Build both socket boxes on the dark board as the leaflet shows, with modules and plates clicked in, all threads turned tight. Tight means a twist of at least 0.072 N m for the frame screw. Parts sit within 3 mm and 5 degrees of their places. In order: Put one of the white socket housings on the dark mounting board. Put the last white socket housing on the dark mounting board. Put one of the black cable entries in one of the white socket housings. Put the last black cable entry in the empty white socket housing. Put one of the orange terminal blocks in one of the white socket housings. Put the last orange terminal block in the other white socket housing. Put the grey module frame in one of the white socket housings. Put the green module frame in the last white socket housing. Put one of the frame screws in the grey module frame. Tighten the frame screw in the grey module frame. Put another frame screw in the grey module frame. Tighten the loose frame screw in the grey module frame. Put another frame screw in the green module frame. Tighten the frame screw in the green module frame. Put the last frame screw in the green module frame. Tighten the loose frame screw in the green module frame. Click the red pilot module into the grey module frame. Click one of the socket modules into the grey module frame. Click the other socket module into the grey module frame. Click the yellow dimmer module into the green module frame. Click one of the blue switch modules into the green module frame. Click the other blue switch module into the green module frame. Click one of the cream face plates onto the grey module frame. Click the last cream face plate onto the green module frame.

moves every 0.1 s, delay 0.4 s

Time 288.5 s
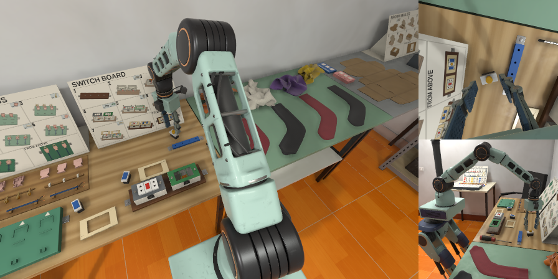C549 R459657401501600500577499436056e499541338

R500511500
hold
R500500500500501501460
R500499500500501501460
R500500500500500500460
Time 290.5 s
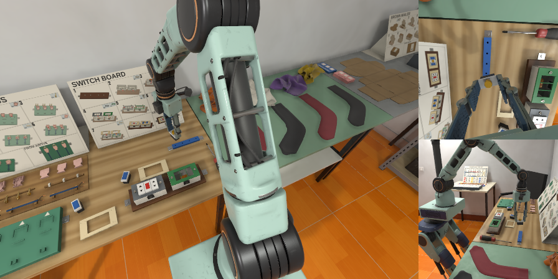C549 R465644381500600501565501424042e504521321

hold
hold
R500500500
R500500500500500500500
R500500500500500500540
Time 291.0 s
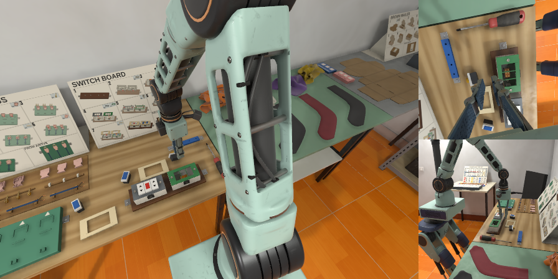C549 R472644356500600501550501413006e507511306

R499497501499503499540
R497493503498507498540
R494494507495516494540
R492496510492524490533
R490499512491528488500
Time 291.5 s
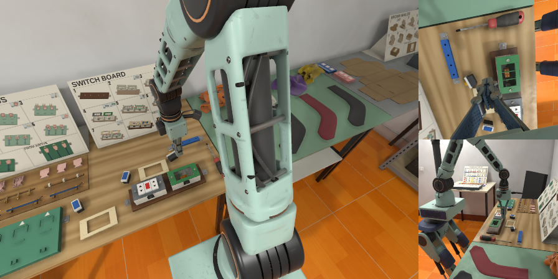C549 R472644356500600500550500413000e507511306

R490500511492530487500
R490500511493530485500
R489500512494528483500
R489500512495527482500
R489500512497528481500
